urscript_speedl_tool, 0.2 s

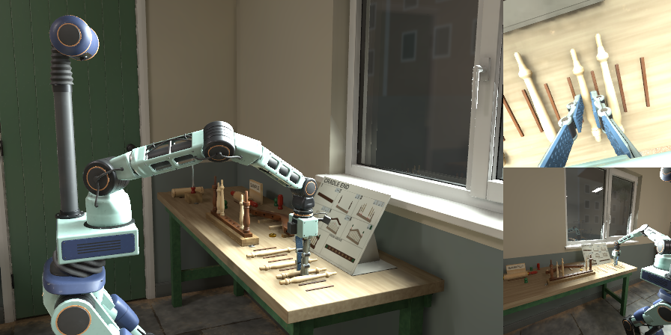R 169 567 1488, 0 100 0, 39 0 -92, 17. Base. Camera 592, 0 15 99, 100 0 0

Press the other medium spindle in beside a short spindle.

speedl(in_tool([-0.001, -0.001, -0.049, 0.02, 0.09, 0.00]), a=5)
rq_move(255)
set_base([0.000, 0.000, 0.00])
